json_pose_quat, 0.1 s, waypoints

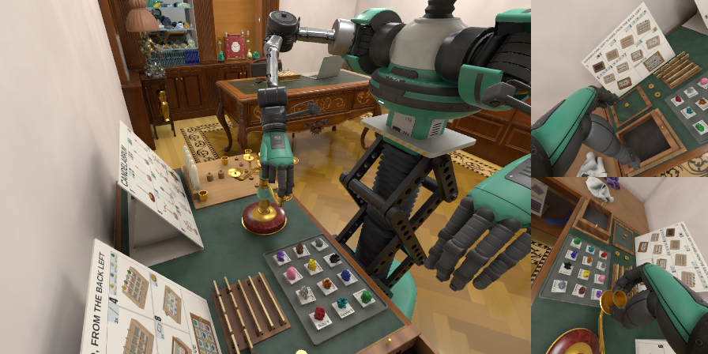R 468 54 198, 0 0 -100, 31 95 0, 21, tips 15 31 124, 24 66 125, 6 66 124, -10 43 56, -22 41 51. L 394 429 315, 0 1 -100, -100 0 0, 96, tips 15 12 123, 21 -106 124, 4 -106 125, -13 -107 122, -28 -104 102. Base. Camera 734 544 579, -34 -77 -53, -91 41 0
{"right": {"position": [0.468, 0.054, 0.198], "rotation": [0.000, -0.156, -0.988, 0.001], "gripper": 0.021, "thumb": [0.015, 0.031, 0.124], "index": [0.024, 0.066, 0.125], "middle": [0.006, 0.066, 0.124], "ring": [-0.010, 0.043, 0.056], "little": [-0.022, 0.041, 0.051]}, "left": {"position": [0.394, 0.429, 0.315], "rotation": [0.002, -0.707, 0.708, 0.003], "gripper": 0.096, "thumb": [0.015, 0.012, 0.123], "index": [0.021, -0.106, 0.124], "middle": [0.004, -0.106, 0.125], "ring": [-0.013, -0.107, 0.122], "little": [-0.028, -0.104, 0.102]}, "base": [0.000, 0.000, 0.000]}

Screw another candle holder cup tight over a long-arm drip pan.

{"right": {"position": [0.466, 0.054, 0.197], "rotation": [0.004, -0.324, -0.946, 0.003], "gripper": 0.006, "thumb": [0.018, 0.049, 0.117], "index": [0.022, 0.056, 0.122], "middle": [0.006, 0.056, 0.121], "little": [-0.021, 0.040, 0.052]}, "left": {"position": [0.395, 0.429, 0.315], "rotation": [0.000, -0.707, 0.707, 0.000]}, "base": [0.000, 0.000, 0.001]}
